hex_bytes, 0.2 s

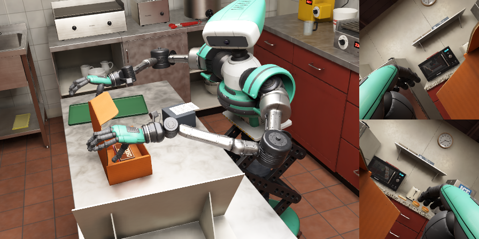R -434 639 1431, -63 67 -39, -63 -74 -24, 83, tips 15 -2 124, 21 96 125, 4 96 126, -13 96 122, -27 96 107. L -277 637 1020, -74 66 -15, 62 75 23, 83, tips 15 2 124, 21 -96 126, 4 -96 126, -12 -97 122, -27 -94 107. Base. Camera 842, -3 47 88, 100 6 0

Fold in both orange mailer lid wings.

8048118158008008002268008008008008008008008008008008008008008008008077FA80C800800800217800800800800800800800800800800800800800800800800800800
